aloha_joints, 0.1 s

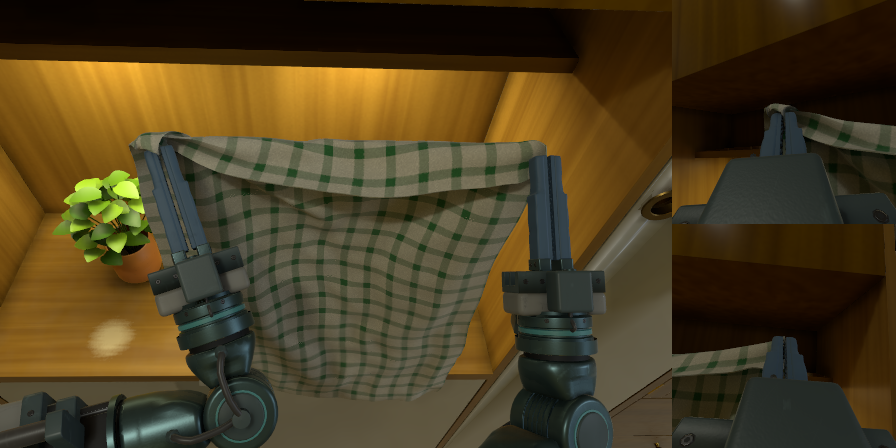R joints 8 74 82 129 -61 -112, 741 -107 1489, 58 60 55, 72 -70 1, 2. L joints -29 3 8 -123 -96 86, 485 154 1487, 31 78 54, 93 -38 1, 3. Torso joints 870. Camera 350 -182 1803, 48 42 -77, 69 -72 4
[-0.511, 0.003, 0.008, -2.145, -1.679, 1.509, 0.03, 0.143, 0.074, 0.082, 2.249, -1.058, -1.954, 0.02, 0.870]

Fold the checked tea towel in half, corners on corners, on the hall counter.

[-0.507, 0.003, 0.008, -2.145, -1.676, 1.511, 0.00, 0.143, 0.075, 0.082, 2.249, -1.059, -1.954, 0.00, 0.870]
